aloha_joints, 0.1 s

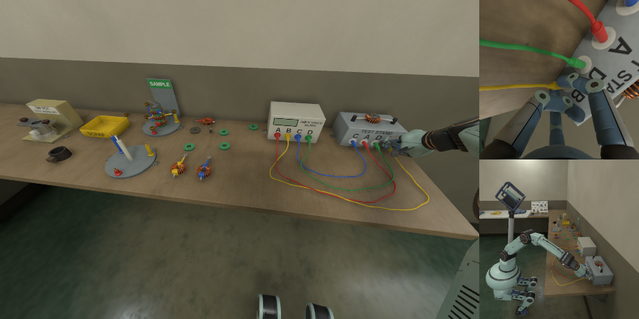R joints 33 31 66 45 42 -58, 689 -311 854, 67 2 -75, 75 2 67, 18, tips 0 28 101, 11 -2 140, -11 -3 140. Torso joints 34. Base. Camera 100 223 1279, 70 11 -70, 15 -99 0
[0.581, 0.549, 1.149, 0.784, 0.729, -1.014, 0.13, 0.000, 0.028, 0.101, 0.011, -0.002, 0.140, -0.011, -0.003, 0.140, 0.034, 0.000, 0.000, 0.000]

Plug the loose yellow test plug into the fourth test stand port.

[0.582, 0.549, 1.150, 0.784, 0.730, -1.014, 0.21, 0.000, 0.028, 0.101, 0.021, 0.003, 0.139, -0.020, 0.003, 0.138, 0.034, 0.000, 0.000, 0.000]
